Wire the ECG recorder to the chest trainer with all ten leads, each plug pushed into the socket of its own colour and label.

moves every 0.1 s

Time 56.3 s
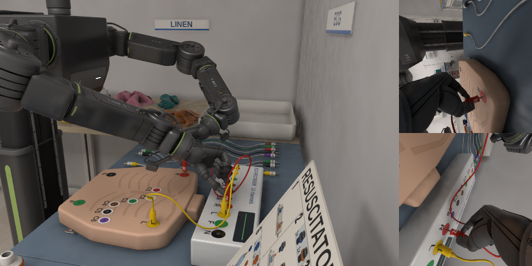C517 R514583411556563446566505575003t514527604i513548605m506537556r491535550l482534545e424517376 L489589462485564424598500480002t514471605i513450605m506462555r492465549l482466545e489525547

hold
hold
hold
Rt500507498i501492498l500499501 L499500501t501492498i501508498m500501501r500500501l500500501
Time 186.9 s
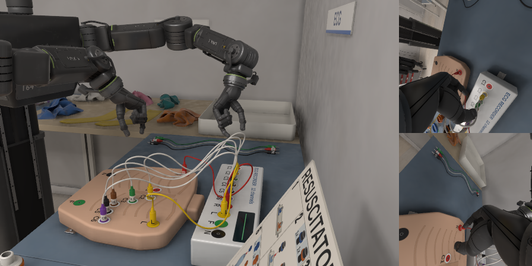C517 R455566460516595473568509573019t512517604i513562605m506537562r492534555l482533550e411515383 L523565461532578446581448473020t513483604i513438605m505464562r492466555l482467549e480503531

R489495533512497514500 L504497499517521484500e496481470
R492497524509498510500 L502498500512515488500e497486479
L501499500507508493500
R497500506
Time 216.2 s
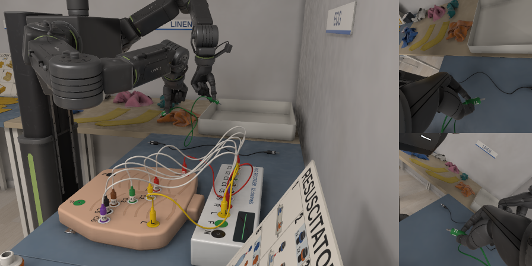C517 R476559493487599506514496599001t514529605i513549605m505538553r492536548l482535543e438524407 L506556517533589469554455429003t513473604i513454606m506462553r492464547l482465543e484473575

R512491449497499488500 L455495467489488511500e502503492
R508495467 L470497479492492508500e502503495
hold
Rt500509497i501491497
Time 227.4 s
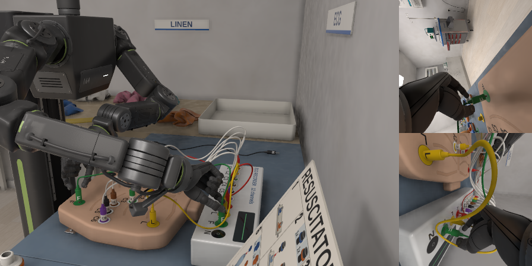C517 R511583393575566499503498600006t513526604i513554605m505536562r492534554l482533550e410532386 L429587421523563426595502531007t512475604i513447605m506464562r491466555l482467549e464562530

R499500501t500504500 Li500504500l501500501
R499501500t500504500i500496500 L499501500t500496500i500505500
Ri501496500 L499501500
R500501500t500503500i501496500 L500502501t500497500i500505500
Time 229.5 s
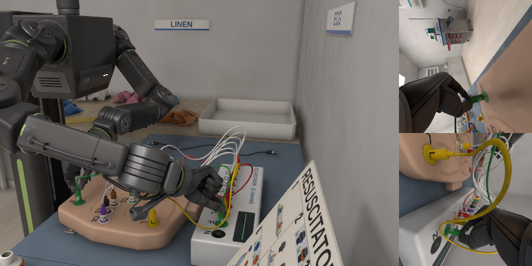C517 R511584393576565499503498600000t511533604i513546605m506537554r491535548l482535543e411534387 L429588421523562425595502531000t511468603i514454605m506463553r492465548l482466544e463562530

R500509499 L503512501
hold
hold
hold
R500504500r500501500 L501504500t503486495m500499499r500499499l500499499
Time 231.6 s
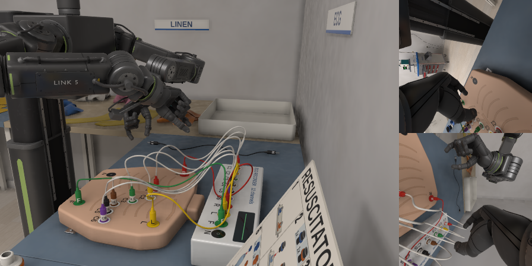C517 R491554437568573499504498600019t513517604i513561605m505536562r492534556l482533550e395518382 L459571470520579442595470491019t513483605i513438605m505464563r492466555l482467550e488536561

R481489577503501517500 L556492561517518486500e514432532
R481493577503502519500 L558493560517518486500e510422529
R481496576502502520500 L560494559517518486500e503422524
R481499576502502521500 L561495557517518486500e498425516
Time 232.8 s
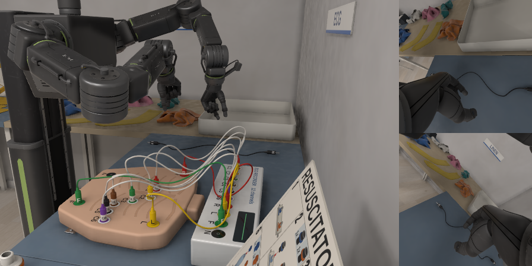C517 R471561509500600503512497599019t513517604i513561605m505536562r492534556l482533550e452532412 L519571522536590475546459421019t513483605i513438605m505464563r492466555l482467550e488486572

R482527570504502527500 L567509537520521482500
R483531568504502529500 L566512532521522481500
R484535567504502530500 L565515526522523480500
R485541563505502530500 L561521519522524480500e508525475
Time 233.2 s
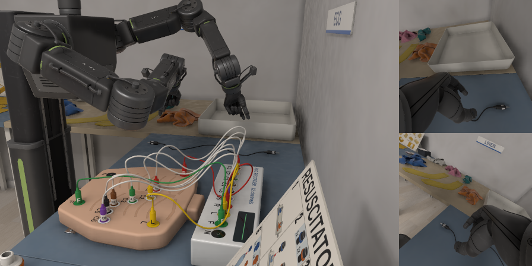C517 R465570531468594506515499599019t513517604i513561605m505536562r492534556l482533550e460541432 L541575533548586485518473405019t513483605i513438605m505464563r492466555l482467550e489489567

R486547558505503530500 L556527511523525479500e509535473
R488553550505503529500 L546536501522524480500e509548474
R491557540504503526500 L534543492519521482500e507558478
R494554527503503518500e486526528 L518546487513515487500e504562484
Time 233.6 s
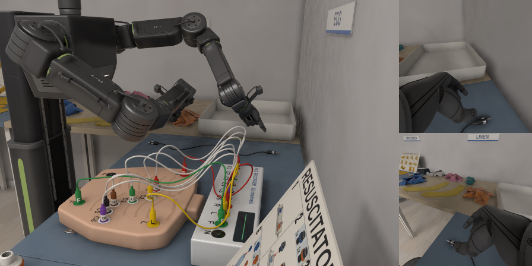C517 R460587547440579510517500599019t513517604i513561605m505536562r492534556l482533550e458554449 L556587534561578490490495401019t513483605i513438605m505464563r492466555l482467550e492502560

R497546516502502510500e485523523 L506544486e501559491
R499534507e489516513 L498536490e499547495
R499523503 L496526494e498534498
R499513500 L497515497
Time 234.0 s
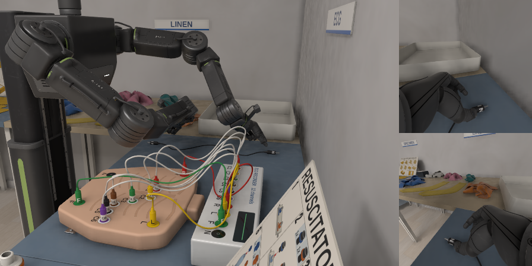C517 R460597550435575512518500598019t513517604i513561605m505536562r492534556l482533550e454560455 L557598531564576490486500401019t513483605i513438605m505464563r492466555l482467550e492517558

hold
hold
hold
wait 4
R499499498 L499499499
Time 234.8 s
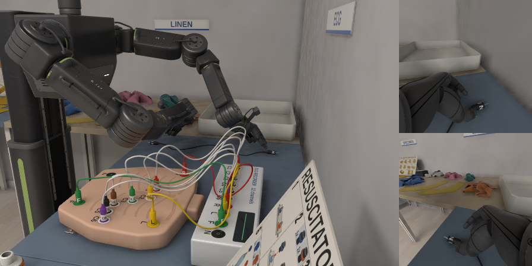C517 R460598550436576512519500598019t513517604i513561605m505536562r492534556l482533550e453561455 L557599531565576490485500401019t513483605i513438605m505464563r492466555l482467550e492519558

L499499498
hold
hold
hold
R493510501t500502500i500498500 L505507498501498500500t500497500i500503500
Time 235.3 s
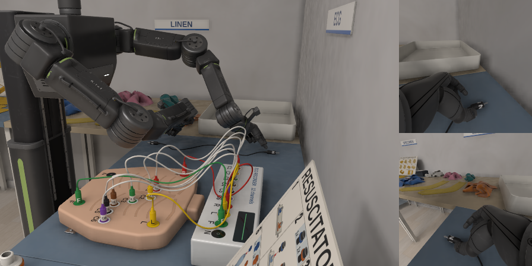C517 R460598550436576512519500598019t513517604i513561605m505536562r492534556l482533550e453561455 L557599530565576490485500401019t513483605i513438605m505464563r492466555l482467550e492520557

R488519501500501500500t500504500i500496500 L510516497501496500500t500495500i500505500
R489523501 L509519496i500505500
R493519500t500503500i500496500 L505516497500498499500t500495500i500506500e494523490
R496512500t500503500i500496500 L501510499t500496500i500506500
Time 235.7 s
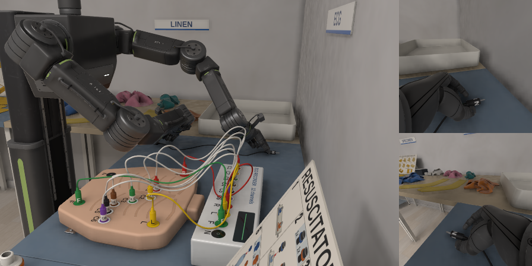C517 R457605550436575513519500598013t513521604i513558605m505536562r492534556l482533550e451564455 L560604529565576493489500401012t513478605i513443606m505464563r492466555l482467550e490526553

R498506500t500503500i500496500 Lt500496500i501506500
Rt500503500i500496500 Lt500496500i501506500
Rt499503500i500496500 Lt499496500i500506500
Rt499504500i500495500 Lt499495500i500506500
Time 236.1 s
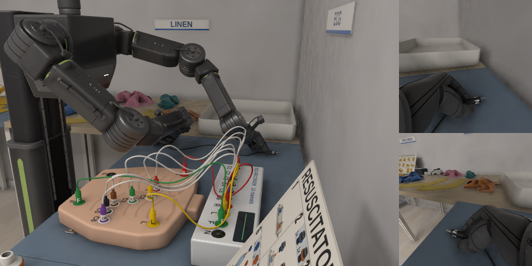C517 R457606550436576513519500598009t514523604i513555605m505536562r492534556l482533550e450564455 L560605529565575493489500401005t514474605i513450606m505463563r492466555l482467550e490528553

Ri500495500 Lt499495500i501507500
Rt499504500i500494500 Lt500495498i501507497m500500499
Rt499504500i500494500 Lt500487495i502514494m500500498r500500498l500500498
Rt499504500i500493500 Lt501479491i504520490m500500497
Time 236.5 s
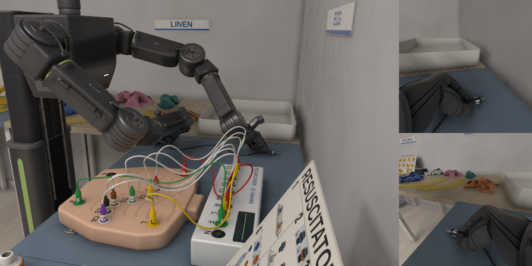C517 R457606550436576513519500598004t513527604i513551606m505536562r492534556l482533550e450564456 L560605529565575493489500401003t514473605i513453606m505463562r492466555l482467549e490528553

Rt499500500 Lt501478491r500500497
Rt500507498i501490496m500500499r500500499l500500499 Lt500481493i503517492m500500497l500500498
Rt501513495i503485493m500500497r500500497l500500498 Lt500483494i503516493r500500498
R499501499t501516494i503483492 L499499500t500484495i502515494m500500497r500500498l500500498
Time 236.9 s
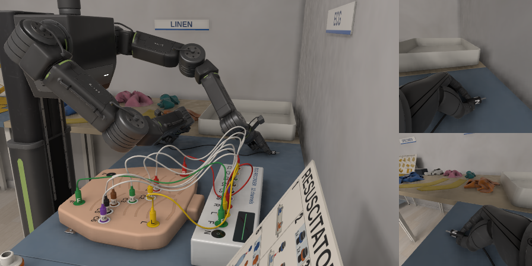C517 R457606550436576513519500598002t514527605i513548606m505536561r492534555l482533549e450564455 L560606529565575493489500401001t514472604i516453606m505463558r492466552l482467547e490528553

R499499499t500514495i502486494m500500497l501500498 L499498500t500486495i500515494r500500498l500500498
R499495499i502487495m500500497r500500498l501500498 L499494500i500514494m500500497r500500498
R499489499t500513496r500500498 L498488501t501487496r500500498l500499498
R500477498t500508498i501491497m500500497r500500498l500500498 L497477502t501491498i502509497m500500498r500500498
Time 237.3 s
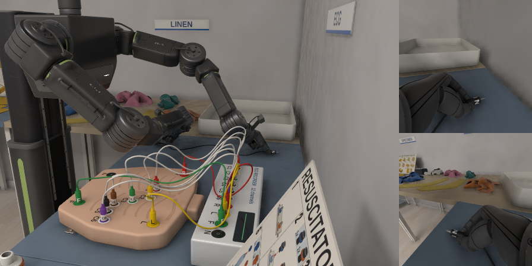C517 R457605550436575513519500598001t513528604i513547606m505537558r492534552l483533547e451564455 L560604529565575493489500401002t513472604i513453605m506463555r492466550l482467545e490527553

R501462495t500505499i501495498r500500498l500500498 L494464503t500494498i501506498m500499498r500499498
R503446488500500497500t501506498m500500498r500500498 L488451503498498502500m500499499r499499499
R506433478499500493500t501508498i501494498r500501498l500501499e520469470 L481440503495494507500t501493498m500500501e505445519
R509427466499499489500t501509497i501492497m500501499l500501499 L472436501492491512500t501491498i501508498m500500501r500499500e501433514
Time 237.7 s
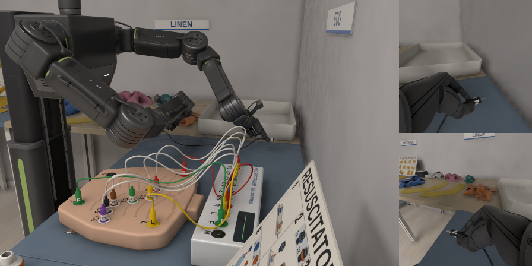C517 R458590547438578513520500598002t513527604i513548605m505537556r492534550l482533545e455558449 L557591530564577493491498400003t513473604i513452606m506462554r491465548l482466544e492515559

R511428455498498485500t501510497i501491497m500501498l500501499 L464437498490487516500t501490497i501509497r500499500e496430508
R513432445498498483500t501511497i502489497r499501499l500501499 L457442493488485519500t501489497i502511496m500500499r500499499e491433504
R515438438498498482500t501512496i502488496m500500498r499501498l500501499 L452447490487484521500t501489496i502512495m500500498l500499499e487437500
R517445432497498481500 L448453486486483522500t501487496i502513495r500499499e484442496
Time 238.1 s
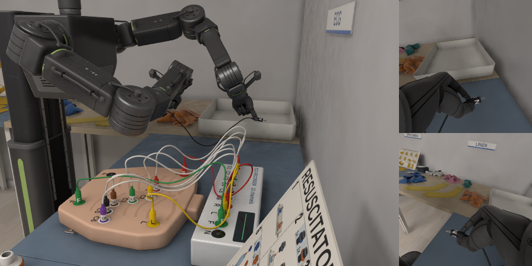C517 R464568531453588511518498598002t513528604i513548606m505538554r491535548l482535544e459545434 L544572529550586490507485401002t514472604i513452606m506463554r492465548l482466544e490493562

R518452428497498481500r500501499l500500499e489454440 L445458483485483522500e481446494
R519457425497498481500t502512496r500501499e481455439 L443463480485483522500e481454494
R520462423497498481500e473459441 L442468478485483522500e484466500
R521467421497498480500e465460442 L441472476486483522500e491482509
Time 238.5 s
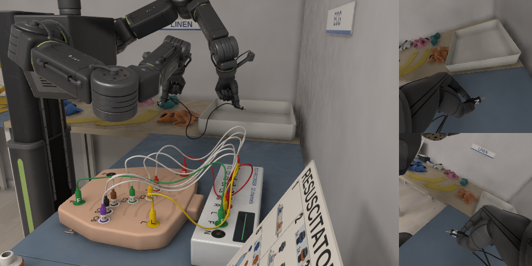C517 R471554508473596508516496599002t513528604i513548606m505538553r491536547l482535543e454531414 L526560522532593483530473408002t514472604i513452606m506463553r492464547l482465543e484476561

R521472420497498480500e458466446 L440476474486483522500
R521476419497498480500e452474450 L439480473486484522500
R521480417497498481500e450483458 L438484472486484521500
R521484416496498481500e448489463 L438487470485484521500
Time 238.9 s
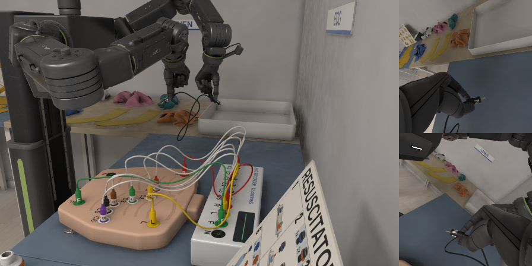C517 R479546482495600506514495599002t513528604i513548606m505538553r491536547l482535543e440522397 L507554513515595472552469421002t514472604i513452606m506463553r492464547l482465543e482474565

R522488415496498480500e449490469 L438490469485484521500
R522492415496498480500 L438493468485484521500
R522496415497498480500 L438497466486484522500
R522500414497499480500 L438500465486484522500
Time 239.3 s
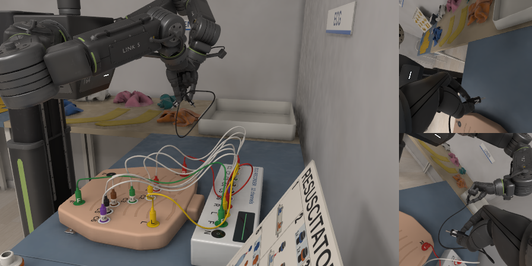C517 R488543455516599503510495599002t513528604i513548606m505538553r491536547l482535543e424519388 L487551502500591459572471437002t514472604i513452606m506463553r492464547l482465543e483475568

R521504414496499479500 L438504464486484521500
R521509414496499479500 L438507463485483521500
R520514415496499479500 L439511462485483521500e512527495
R520519416496499478500 L440515461485484521500
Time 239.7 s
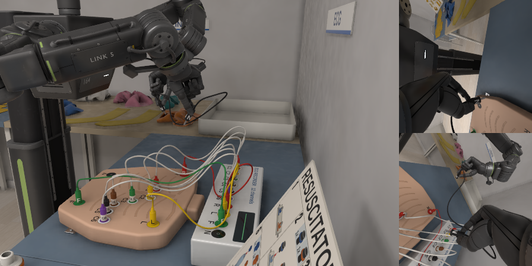C517 R496545428538592501508495600002t513528604i513548606m505538553r491536547l482535543e411519384 L467553489490582444587480455002t514472604i513452606m506463553r492464547l482465543e486482568

R520525418496499477500 L441520460485484521500
R519532420496499476500 L443527459486484520500
R517540423495499476500 L447533458486485519500
R515549430495499476500 L452540458489487516500
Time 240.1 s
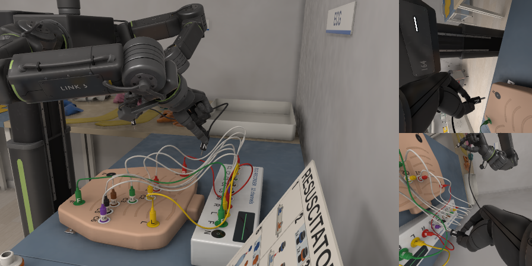C517 R503553402560580500505496600002t513528604i513548606m505538553r491536547l482535543e405522383 L449561475484570430596494472002t514472604i513452606m506463553r492464547l482465543e491496562

R512557440496499478500 L460547460492492510500
R508560455496500482500 L469550467
R504558470 L479549475
R500548483 L488542484
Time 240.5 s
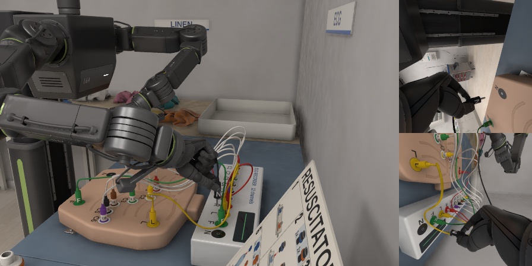C517 R508571386575566499503498600002t513528604i513548606m505538553r491536547l482535543e406530385 L439576463483564425598501479002t514472604i513452606m506463553r492464547l482465543e492513551

R499535493 L494532492
R499522498 L497520497
R499511500t501508498i501492497 Lt501490497i502511496
Rt501505499i501495498m500500501r500500501 Lt501493498i501507497
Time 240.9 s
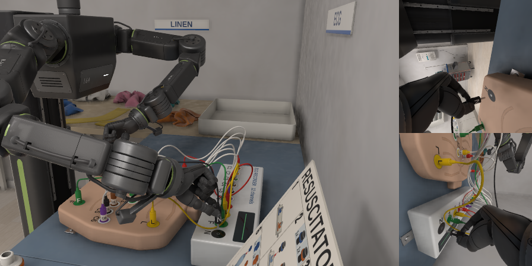C517 R508580384576564498503499600002t513528604i513548606m505538553r491536547l482535543e408535386 L437584461483563424598501479002t514472604i513452606m506463553r492464547l482465543e491520548

Rm500500502r500499502l501500501 L499501501t501494498i501506498m500500501r500500501l500501501
Rl501499502 Lm500500502r500501502
Ll501501502
Lt500494499m500500502
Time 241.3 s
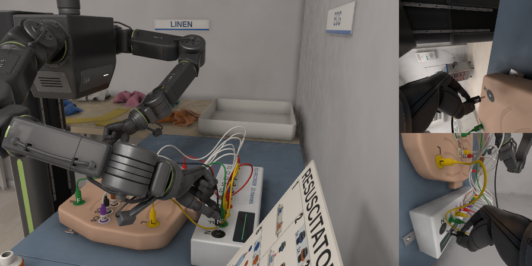C517 R508581384576565498503499600003t513527604i513548606m505538555r491535549l482534544e408535387 L437585461483563424598501479003t514473604i513452606m506463555r492465549l482466544e490520548

hold
R499499502 L500500502
R499498503
hold
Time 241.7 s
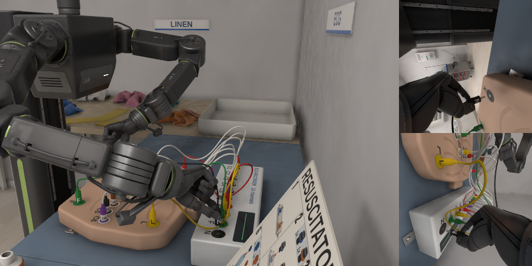C517 R508581384576565498503499600003t513527604i513548606m505538555r491535549l482534545e408535386 L438585461483563424598501479003t514473605i513452606m506463556r492465549l482466545e490520548

Rm500499501r500500501
L499499502
R499499501
hold
L499500501
R500502502502500499500 L499503501500500498500
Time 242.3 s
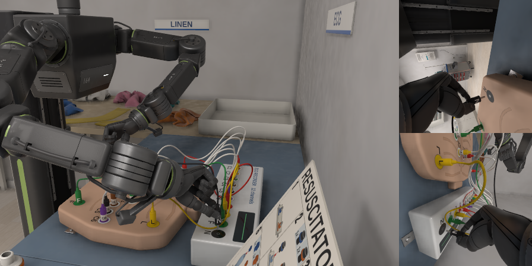C517 R508580384576565498503499600002t513527604i513548606m505537556r492535550l482534545e408535386 L437585461483563424598501479003t514473605i513452606m506463556r492465549l482466545e491520548

R501504503503500498500 L499506501499500497500
R501505502503500498500e506504502 L499506501499500497500
R500505502 L499506501
R500504502 L499505501
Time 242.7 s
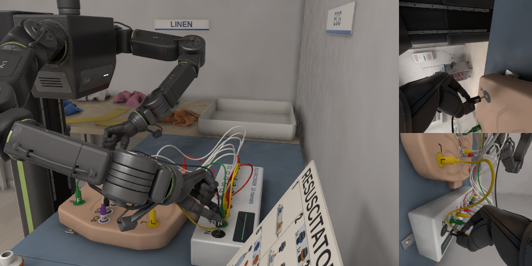C517 R508582384577563500503496600002t513527604i513548606m505537556r492535550l482534545e409536387 L437587461485563424598498479003t514473605i513452606m506463556r492465549l482466545e490520547

R499504501 L500505501
R499503501 L499504501
R499503501 L499503501
hold
